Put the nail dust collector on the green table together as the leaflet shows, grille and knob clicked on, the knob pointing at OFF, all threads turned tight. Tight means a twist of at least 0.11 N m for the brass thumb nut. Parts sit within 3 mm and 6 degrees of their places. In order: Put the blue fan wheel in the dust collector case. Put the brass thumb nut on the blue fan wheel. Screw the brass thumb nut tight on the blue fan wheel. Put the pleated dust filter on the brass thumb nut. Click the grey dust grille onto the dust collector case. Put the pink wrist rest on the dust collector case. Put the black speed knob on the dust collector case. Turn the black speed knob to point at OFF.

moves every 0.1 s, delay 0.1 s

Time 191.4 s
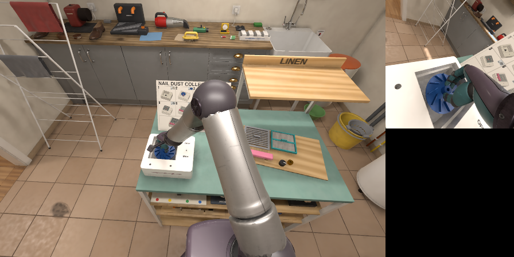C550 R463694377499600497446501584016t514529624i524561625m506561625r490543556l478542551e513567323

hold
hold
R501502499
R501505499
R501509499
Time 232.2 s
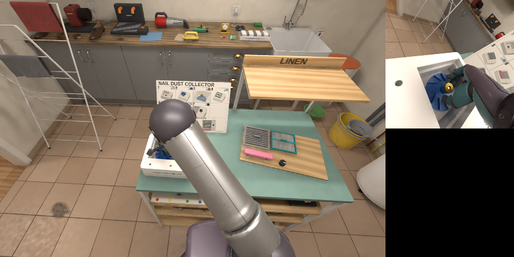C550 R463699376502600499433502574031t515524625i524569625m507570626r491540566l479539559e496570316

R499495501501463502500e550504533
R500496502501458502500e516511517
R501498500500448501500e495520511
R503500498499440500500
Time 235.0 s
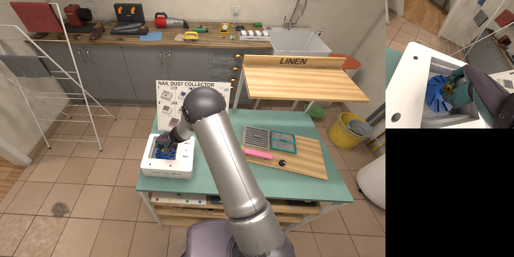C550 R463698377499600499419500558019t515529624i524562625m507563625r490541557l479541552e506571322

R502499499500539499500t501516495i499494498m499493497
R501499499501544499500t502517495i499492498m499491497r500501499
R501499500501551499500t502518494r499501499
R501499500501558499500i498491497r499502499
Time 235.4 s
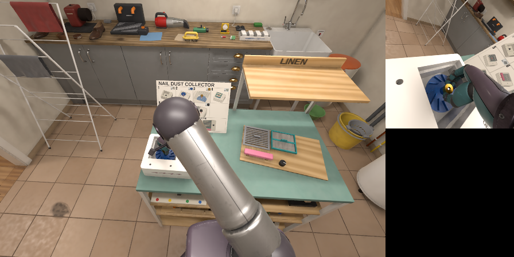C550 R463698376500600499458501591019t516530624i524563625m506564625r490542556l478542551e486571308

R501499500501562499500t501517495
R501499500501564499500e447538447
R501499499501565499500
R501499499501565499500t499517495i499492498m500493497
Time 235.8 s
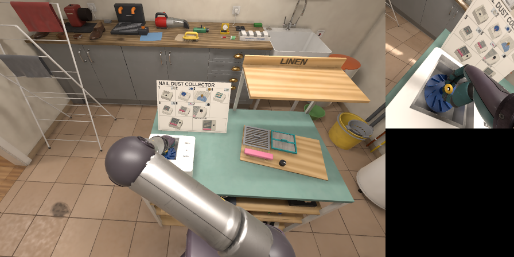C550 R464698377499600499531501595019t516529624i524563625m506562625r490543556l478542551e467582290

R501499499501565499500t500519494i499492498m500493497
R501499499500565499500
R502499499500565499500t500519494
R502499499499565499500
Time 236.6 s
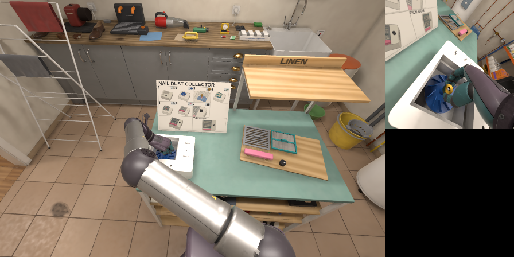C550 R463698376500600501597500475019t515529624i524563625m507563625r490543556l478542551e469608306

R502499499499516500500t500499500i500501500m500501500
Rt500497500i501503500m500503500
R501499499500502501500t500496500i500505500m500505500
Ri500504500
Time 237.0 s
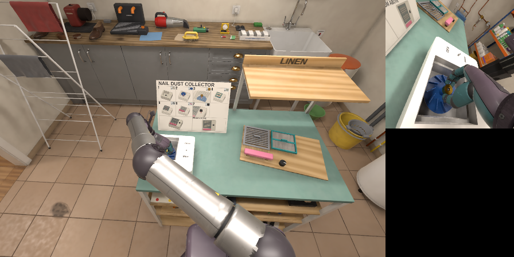C550 R463698376500600500594500466026t515525624i524566625m507566625r490543556l478542551e471611310

Rt500499500i500503500m500503500r500499501l500499501
Rr500499502l500500503
Rr500498506l500499503
R502499499500495500500r500499504l501498506
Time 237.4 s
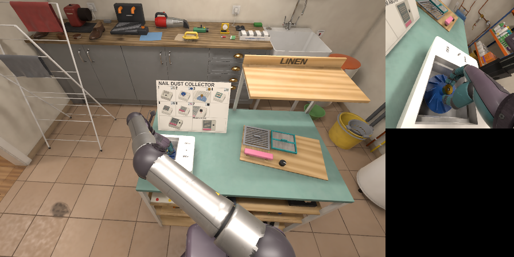C550 R463698376500600500594500466030t515524624i524569625m507569625r490542559l478541553e471611310

R502499499500484500500r501497504
R501499499500469500500r500498503l500500503
R500498499500453500500r500499503l500500502
R500498499501442500500i499501500
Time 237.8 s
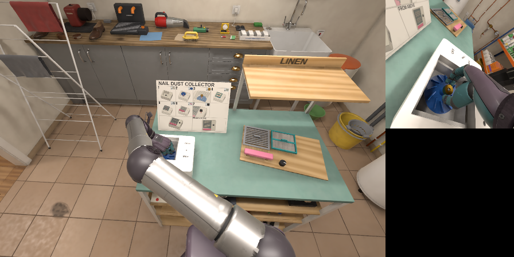C550 R463698377499600500600501495030t515524624i524569625m507569625r490539564l478540558e467605303

R501498498501436500500
R501498498501434500500r500501501
R501498498501433499500r500501501
R501498498501434499500r500501501
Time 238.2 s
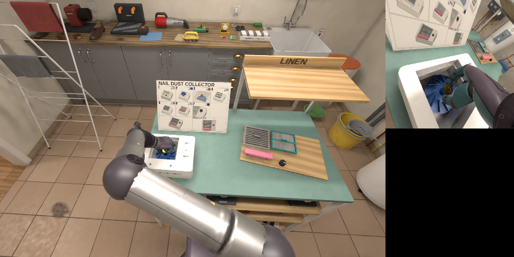C550 R464698377499600499576501565031t515524624i523570625m507569625r490540565l478539559e463592289

R501499497501434500500
R500499497501434500500
R500499498501434501500
R500498498500434501500
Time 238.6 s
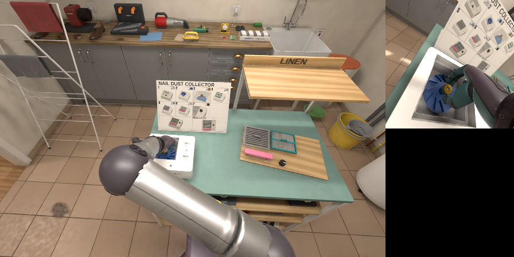C550 R464698377501600499508501600031t515524624i523570625m507569625r490540566l478539559e470579293

R500498498500436501500e568468565
R500497499500441502500
R499497498500450502500e575487558
R500496499500459502500
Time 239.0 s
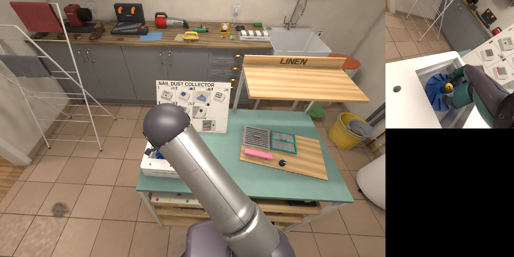C550 R463699376501600499442502582031t515524624i523570625m507569625r490540566l478539559e493570314

R500496500501464502500
R500496502501465502500e542506528
R501497502501456502500e516513518
R501498500500445501500
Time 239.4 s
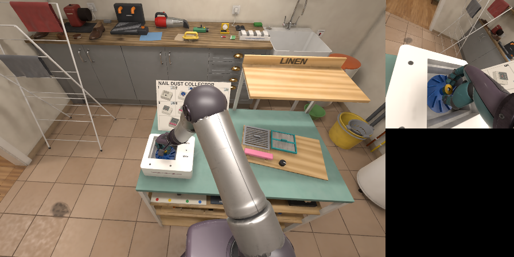C550 R462698377500600501412499548031t515524625i523570625m507569625r490540566l478539559e508571324

R503500498499438499500
R505501498499435499500t500502500
R505501498499435499500
R504500499499435499500
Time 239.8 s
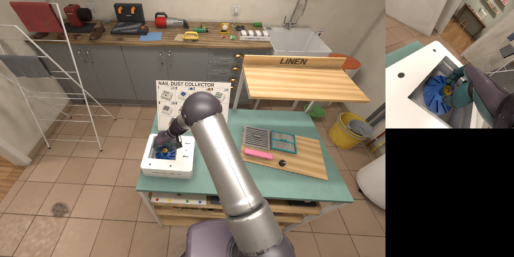C550 R462698376499600501406500467030t515525625i523570625m507569625r490540566l478539559e505582329

R503499499499434499500
R503499500500436499500
R503499500500445500500
R502499500500457500500t500506500i500496500m500495500
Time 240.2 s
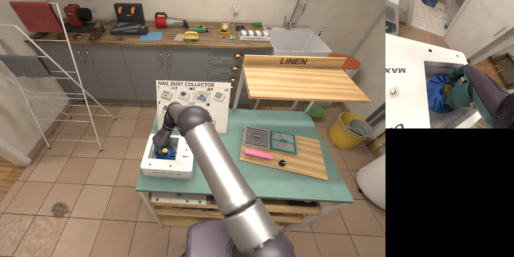C550 R463698376500600501450500413029t515525625i523569625m507569625r490540566l478539559e500598332

R501499499499475500500
Rt500505500i500496500m500495500
R501500499500499500500t500500499i500496500m500499499
R501500499500505500500i500496500
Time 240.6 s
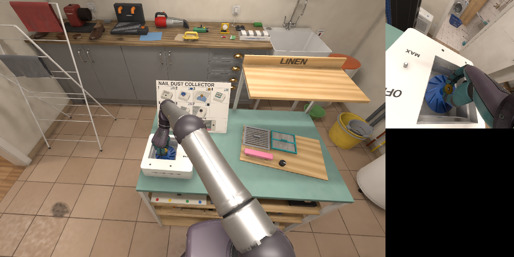C550 R463698376500600500464500407023t515528625i523565625m507565626r490540566l478539559e498604332

R501500499500515500500t500506499i500499500m500497499
R501499499500527500500t501514497i500497499m499494499r500500498l501500499
R501499499500543500500t501516496i499496498m499492498r500500497l501500497
R500499499500555500500i499495498r500500497
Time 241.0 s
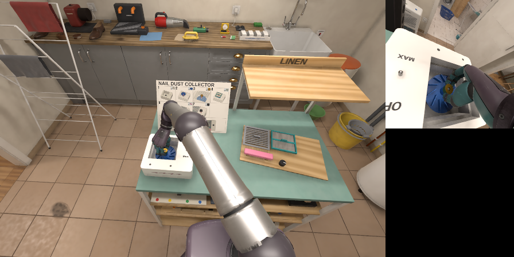C550 R463698376500600500440500420020t515529624i524564625m506565626r490540564l479539558e500597332

R500499499500562500500r500500497l501500497
R500499499501564500500r500500497
R500499499501565500500t501516495i499494498m500492497r500500497l500501498
R500499499501565500500t501518495i499493498r500500497l500500498
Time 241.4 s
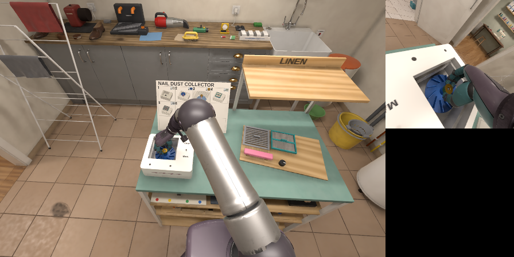C550 R463698377500600500402500482020t516529624i524564625m506564625r490540560l479540555e503582328

R500498500500565501500t501520494i499493498m500491497l500500498
R500498500500563501500r500501498l500501498
R501499499500556500500e496480484
R502500498499548499500m499493497r500501498l500501499e469489473
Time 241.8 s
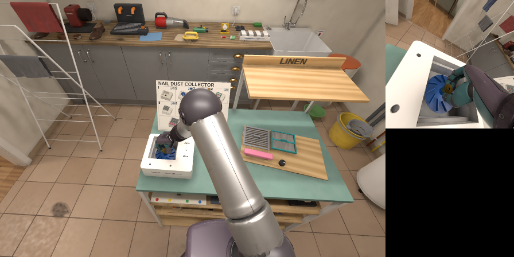C550 R463698377499600500416499553019t515529625i524563625m506563625r490541558l479541552e504571323

R501500498500542499500e446497461
R501499499500546499500
R501499499501552499500i499492498m500491496r499502499l500501499
R501499500501559499500
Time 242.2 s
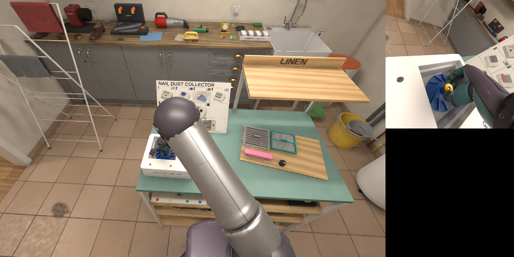C550 R464698376500600499456501590019t514530624i524564625m506564625r490542556l478541551e486571308

R500499500501562499500
R500499500501564499500e447536447
R500499500501565499500
R500499500501565499500
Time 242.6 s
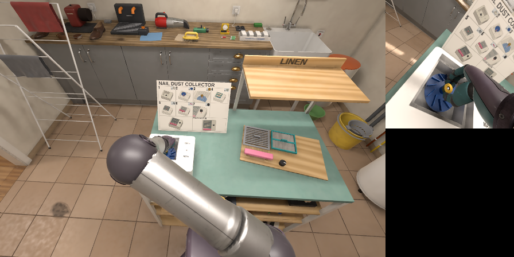C550 R464698377499600499529501596018t515530625i525564625m506563625r490543556l478542551e468581291

R500499500501565499500i498492498m500493498
R501499500500565498500
R501499500500565498500
R501499501500565499500
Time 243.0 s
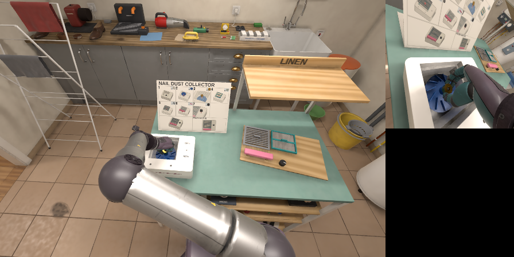C550 R464698377499600500592501539019t515530625i524563625m506563625r490543556l478542551e463595292

R502499500500564499500
R502499500499558500500
R502499500499548500500t503518494i498493498m500494497
R503499500499533500500t501508498i499497499m500497499
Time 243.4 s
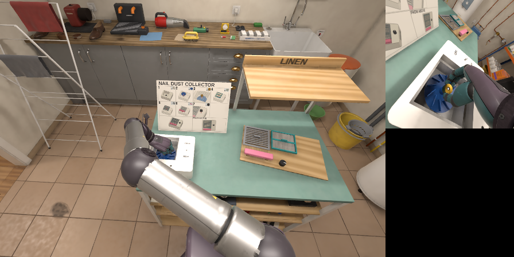C550 R463698376500600500598500480019t513530624i524563625m506563625r490543556l478542551e469608306

R503499500500518500500t501500500i500501500m500501500
R502499500500508500500t502498500i500503500m500502500
Rt503497500i500505500m500505500
Rt503496500i500506500m500505500r500499502l500499501
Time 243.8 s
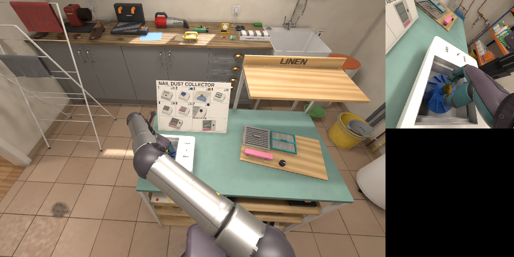C550 R464698376500600500593500464027t514525625i524567625m506567625r490543556l478542551e472611311

Ri500503500m500504500r500498506l501498505
Rt501499500r500499505l500499503
Rt500501500r500499503l501499505
Rr500500502l501499504
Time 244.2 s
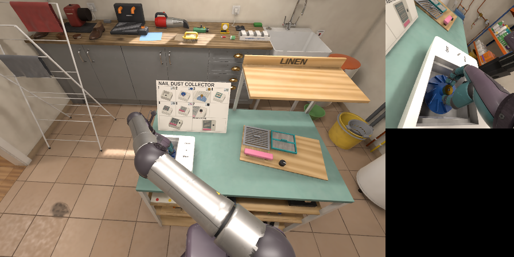C550 R463698377500600500593500464031t515523625i524569625m506569625r490541561l478540555e472611311

Rr500500502
R501499499500492500500r500500502l500500502
R501499498500480500500r500500502
R501499498500464500500r500500502l500500501
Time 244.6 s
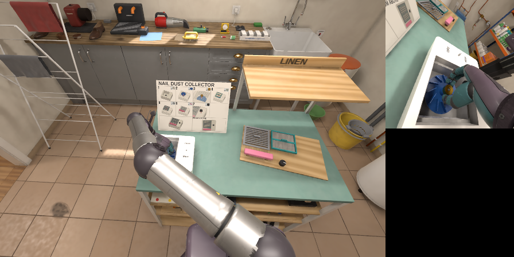C550 R463698376500600500596500472030t515524625i524569625m506569625r490541564l478540559e470610309

R501499498500450500500r500500502
R501498499500441500500
R501498499501437500500r500499501
R501498498501436500500
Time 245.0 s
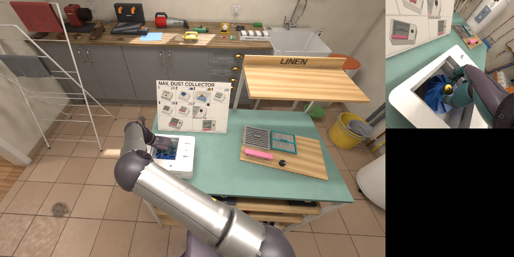C550 R464698377499600500594501534030t515524625i524569625m506569625r490541566l478539559e464598295

R501499497501436500500
R500498497501436500500
R500498498501435500500
R500499498501435500500
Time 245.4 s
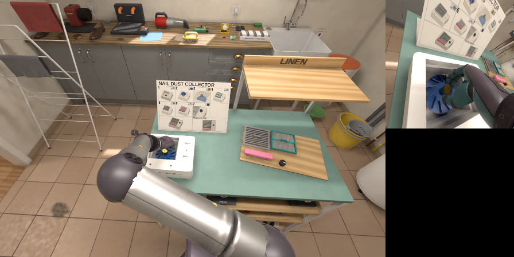C550 R464698377500600499537501593030t515524625i524569625m506570625r490540566l478539559e465585288

R501499498501435500500
R501499498501436501500
R500498498500436501500e564470562
R500498498500441502500
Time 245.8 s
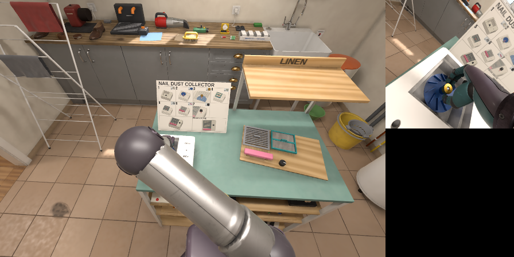C550 R464699377502600500463501593030t515524625i524569625m506570625r490540566l478539559e479574302

R499497498500449502500
R500497498500455502500
R499496500501458502500e555501539
R500496502501457502500e531508525
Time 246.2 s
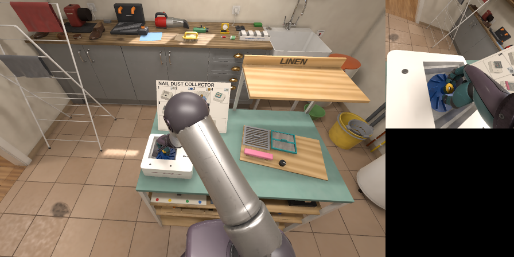C550 R463699376501600500424500565030t515524625i524569625m506570625r490540566l478539559e502570320

R501498500500457501500
R503499498499458500500
R504500498499461500500t500502500m500499500
R504500499499471500500i500497501m500495500
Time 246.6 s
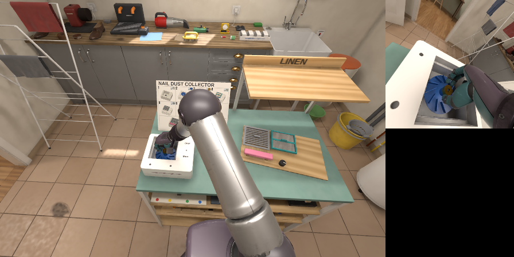C550 R463698376500600501401500516029t515525625i524569625m506569625r490540566l478539559e504575324

hold
R502499499499495500500i500495500m500495500
R501499499500501500500i500493500m500495500
R501499499500509500500m500499500
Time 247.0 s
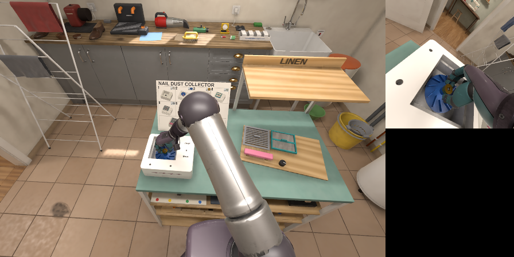C550 R463698376500600500400500508024t515526625i524564626m506564626r490540566l478539559e504577325

R501499499500518500500t500503499i499499499m500498499
R501499499500530500500t500508498i499498498m500496498r500500499l501500499
R501499500500540500500t501514496i499494497m500493497r500500497l501500497
R501499499500546500500t502519494i498491497m499491496
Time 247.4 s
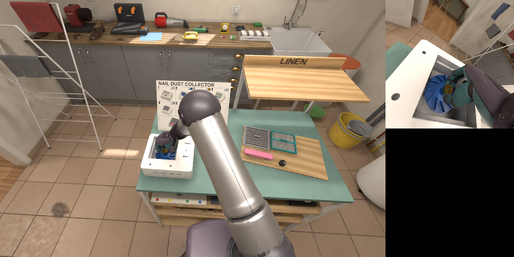C550 R463698377499600500410500544020t513528624i524562625m507563625r490540564l479539557e504573323

R502500498500545499500r500500497l500500497e479489480
R502500496499542499500t505519495m500494498r500500497e455495466
R501499497500542499500t507518495i499491498r500500497l501501498e438502455
R501499498501547499500r500500497l501501498
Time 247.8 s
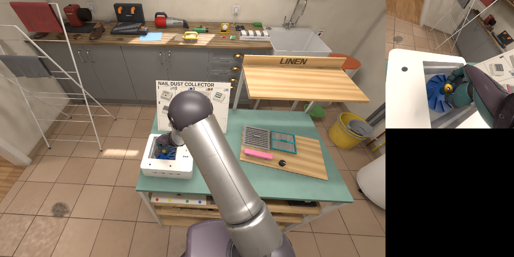C550 R463698376500600499443501582018t510530623i524562625m507563625r490540561l479540555e494570314

R501500499501553499500t510516495m499492497r500501497l500501498
R502500499501557499500
R502500499501556500500t510517495m499490496r500501498l500500498
R502499499501548500500
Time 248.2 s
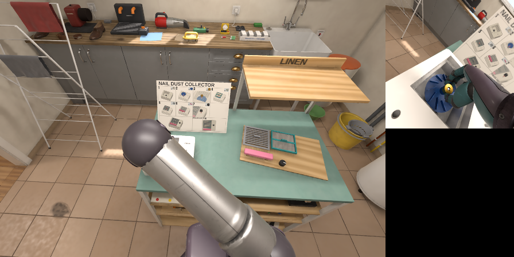C550 R464699377500600499496501600017t511530623i525563626m506561624r490541558l479541553e473577296

R499499498501536500500t510516496i497489496m500494498r500501498l500501498e475522474
R497499499501521500500i496487496m500497499
hold
Rt512514495i497486495r499502499
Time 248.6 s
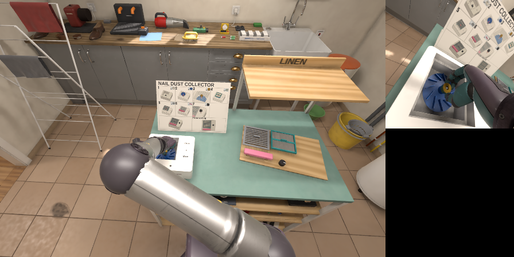C550 R464699376500600500528500596014t510532623i524564626m506558623r490541556l478542551e467582290

hold
R497499500500500500500t514515495
hold
hold
Rt512513497i498488496m500499500
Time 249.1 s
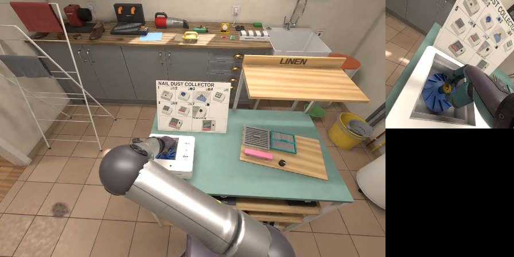C550 R464699376500600499529500596015t510532623i524564626m506558624r490543556l478542551e467582290

Rt505505499i499495499
Rt500499500i500501500m500501500
R496499500501501500500t500497500i500503500m500503500
Rt501495500i500504500m500505500
Ri500504500
hold
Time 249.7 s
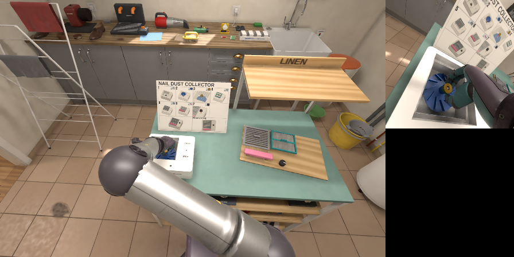C550 R464699376501600500530500595023t510528623i524568626m506563624r490543556l478542551e466583289

Rt501500500
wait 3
Rm500500499
hold
Rt504502501i499493499m501503501r500497511l501497509
R501499499500501501500m501504502
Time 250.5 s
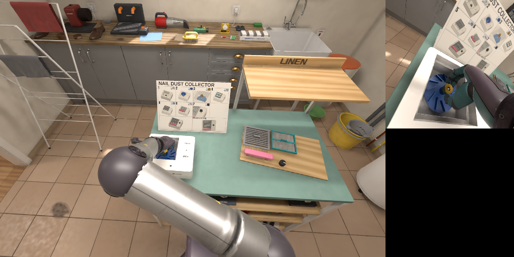C550 R463699377500600500530500595025t511527623i524570626m506565623r490543556l478542551e467583289

Ri499494500
R501499499500502500500t502499500i500501500m500501500
R501499499500504500500t502506499i500498499m500497499r500500499l500500499
R501499499500509500500t502514497i499494498m500493498r500500497l501500497
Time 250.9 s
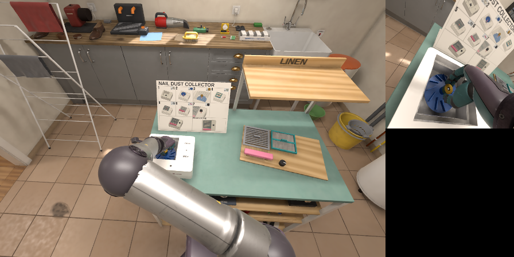C550 R463699377500600500531500595025t514527624i524565625m506568625r490540566l479539560e466583289

R501499499500516500500t502518495i499491497m499492497
R501498500500525500500r500500497l501501497
R502499500500532500500t502517495i499491497m500494498r500500497
R502498499500531500500i498491498l500500498
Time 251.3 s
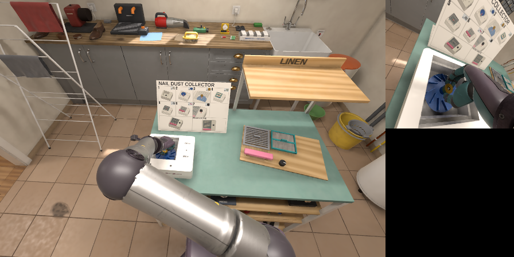C550 R463699377500600500550500586019t512530624i524563625m506564623r490540562l479539556e464587288

R502498499500526500500t505516495i498492498r500500497l500500498
R502498499500517499500l500500498
Rt508516495r500501497l500501498
hold
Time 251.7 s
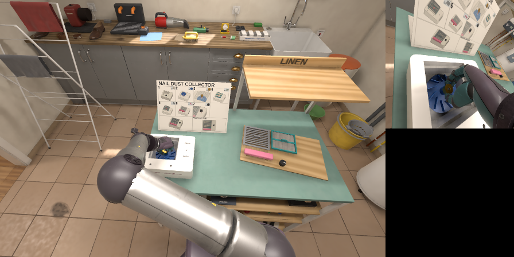C550 R463699377500600500573500569018t509530623i524562625m507564624r490540559l479540553e463591288

hold
Rt510516496m499493498r500501498l500501499
hold
R502499499500504500500
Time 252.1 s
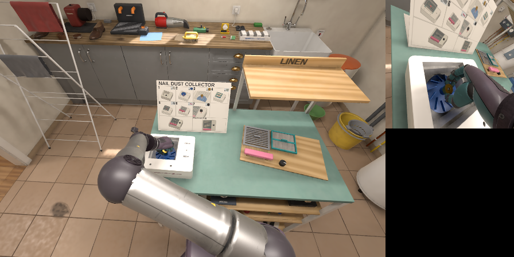C550 R464698376501600500573500568018t511530624i524563625m506562624r490541557l478541552e463591289

R501499499500509501500t510517495m500495498r500502499l500501499
R501499500500514501500
R501499500500517500500
R500499501500514500500i498491497m500498499
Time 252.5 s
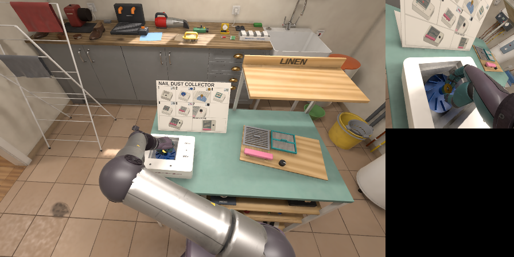C550 R464699376500600500583500556017t511530623i524563625m506561623r490543556l478542551e463593290

R500499501500509500500
hold
hold
hold
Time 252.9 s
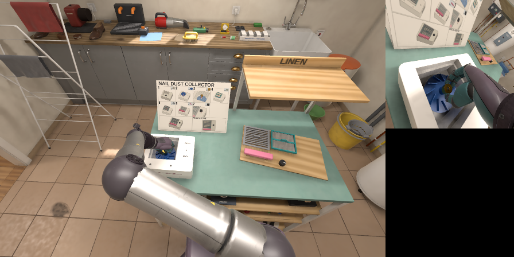C550 R464699376500600500586500551017t510530623i524563625m506562624r490543556l478542551e463595291

Rt509513497i498493498
R501499501500501500500t503504499i499498499m500499499
Rt500499500i500501500m500501500
R501497500t501497500i500503500m500503500
R500493500501501501500t501496500i500505500m500505500
R500487499
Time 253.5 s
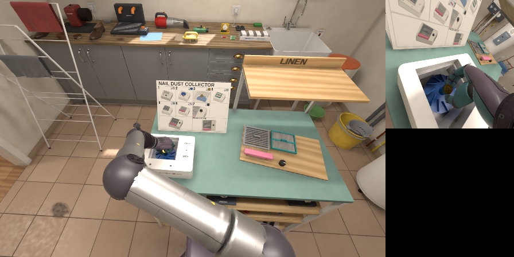C550 R464698377500600500586500551023t509527623i524565625m506564623r490543556l478542551e463594291

R501478499500500500500t501498500
R501470498t502499500i500501500m500501501r500499502l500499501
R501465499500499500500t503499500i500501500m500502501r500498504l501498504
R501465499t504499501r500497505l501498506
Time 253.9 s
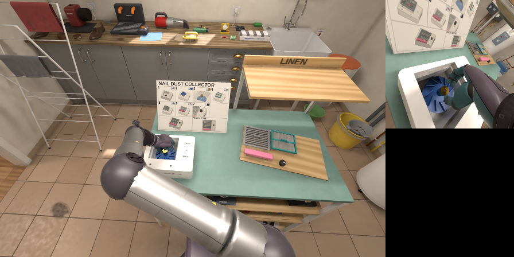C550 R464691377500600500586500550029t511525623i524569625m506568624r490542557l478541551e464589290

R501470499t503499501m500502501r500499506l500500504
R501477499l500500503
R501486499i500501500r500501503
Rt501500500r500500502l500500502
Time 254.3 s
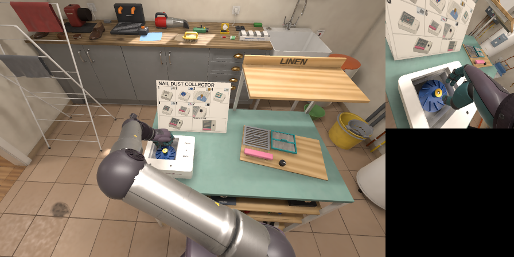C550 R463681377500600500586500551031t514524624i524570625m506570625r490541563l478540557e466583288

Rr500500502
Rl501500501
Rl501499501
hold
Rt500499500i499502501
Rt500491502i498510503m499493496
Rt500479502i496523502m499478478
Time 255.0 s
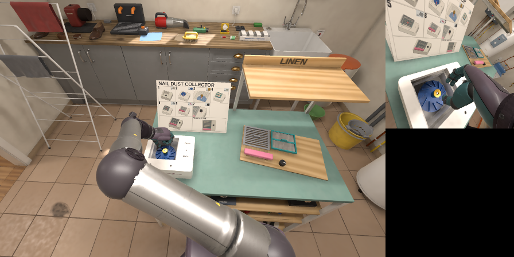C550 R464681377500600500586500551033t515523624i524572626m506569625r490541566l479539559e466583288

Rt500471499i493528498m500474459
Rt500475497i496523496m499484461
Rm500496477
Rt500493498i497504498m501499492
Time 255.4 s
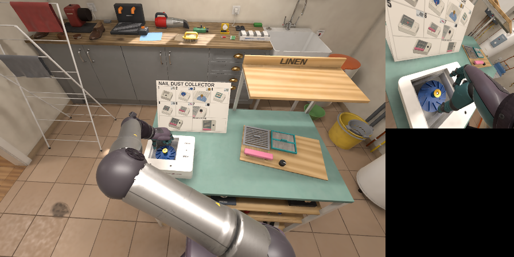C550 R464681377500600500586500551067t515492624i518604625m505543581r490541566l479539559e466583288

Rm501501495
Ri498500500
hold
hold
